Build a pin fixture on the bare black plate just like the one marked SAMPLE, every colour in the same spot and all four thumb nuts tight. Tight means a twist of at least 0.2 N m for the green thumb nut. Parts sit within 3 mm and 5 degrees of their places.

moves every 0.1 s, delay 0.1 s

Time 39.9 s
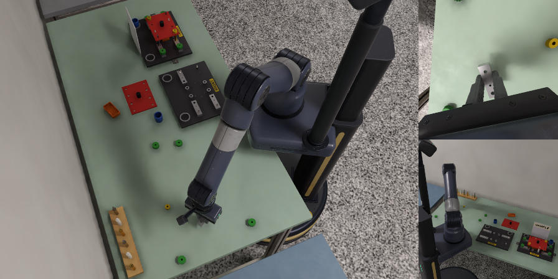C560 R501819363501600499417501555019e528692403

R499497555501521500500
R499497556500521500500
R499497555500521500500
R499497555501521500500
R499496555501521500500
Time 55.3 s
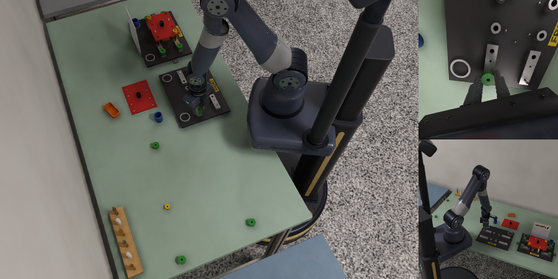C560 R494819469501600500575499567025e511677468

R500500500500555500500
R500500500500555500500
R500500501500554500500
R500500501500555500500
R500500501500555500500
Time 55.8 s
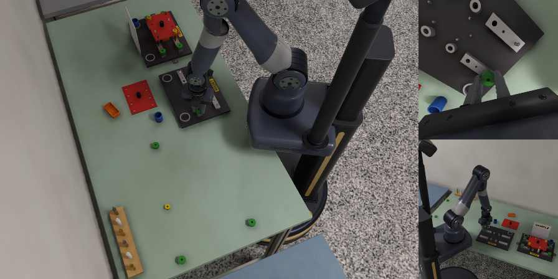C560 R494819469501600500595499469025e511677468

R500500501500554500500
R500500501500556500500
R500500501500552500500
R500500501500532500500
hold
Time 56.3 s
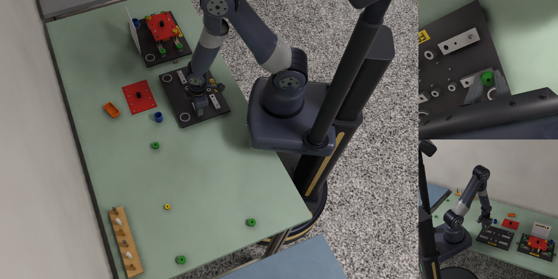C560 R494819469501600500517499401025e511677468

hold
hold
R500500501500500500510
R500500501500500500508
hold
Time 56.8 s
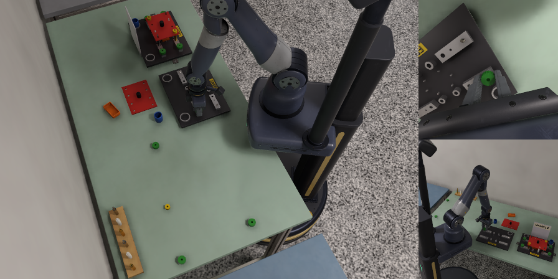C560 R494819469501600500513499401033e511677468

R501499500
R501499500500487500500
R501499500500465500500
R501500500500450500500
R501500500500446500500
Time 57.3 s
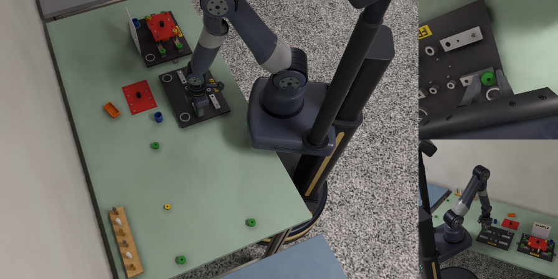C560 R494819469501600500546499411033e511677468

R501500500500445500500
R501499500500445500500
R501499501500445500500
R501500501500445500500
R500500500499445500500
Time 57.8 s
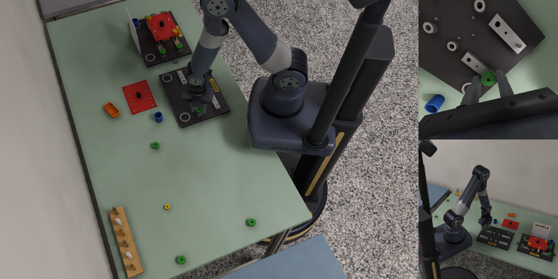C560 R494819469501600500600499495033e511677468

R500500500499446500500
R500499501500446500500
R501499500500445500500
R501500500500444500500
R501500500500445500500
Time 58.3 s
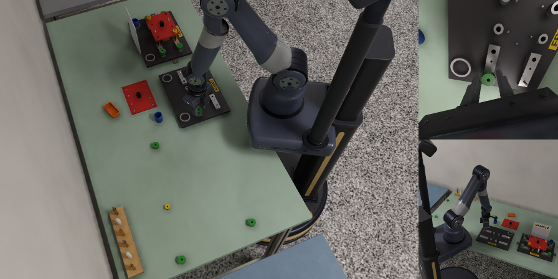C560 R494819469501600500546500589033e511677468

R501500500500445500500
R500499500500445500500
R500499501500445500500
R501500501500446500500
R501500500500446500500
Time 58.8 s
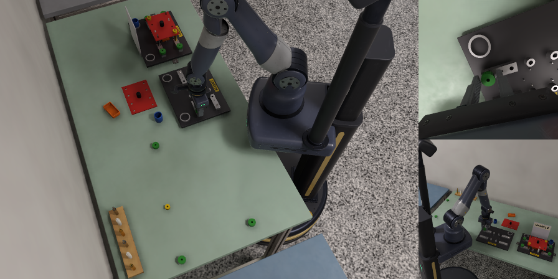C560 R494819469501600500446500584033e511677468

R500500500500446500500
R500499500500445500500
R501499501500445500500
R501500501500445500500
R501500500500446500500
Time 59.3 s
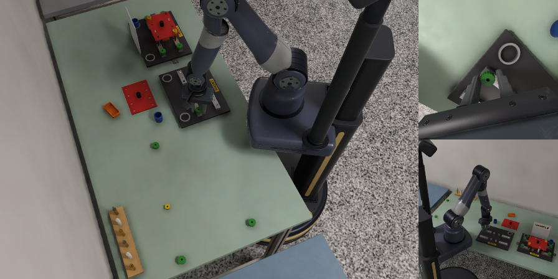C560 R494819469501600500400501506033e511677468

R501500500500446500500
R501499500500445500500
R500499500500445500500
R500500500499445500500
R501500501499458500500
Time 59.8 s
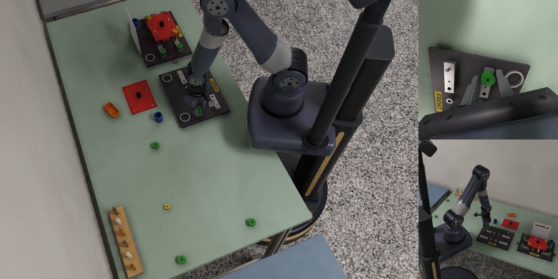C560 R494819469501600500444501417033e511677468

R501499501500480500500
hold
hold
R500500500500500500487
hold
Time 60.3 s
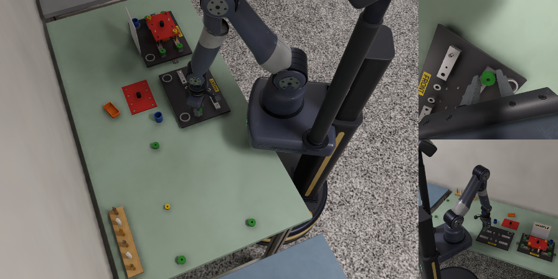C560 R494819469501600500470500405033e511677468

hold
hold
hold
hold
R501500500500512501500
R501500500500535501500
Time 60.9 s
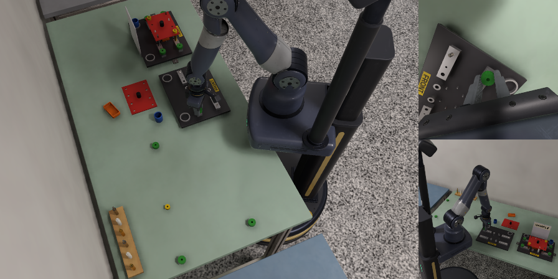C560 R494819469501600500467500405025e511677468

R501500500500550500500
R501500500500554500500
R501500500499554500500
R501500500499555500500
R501500500500555500500
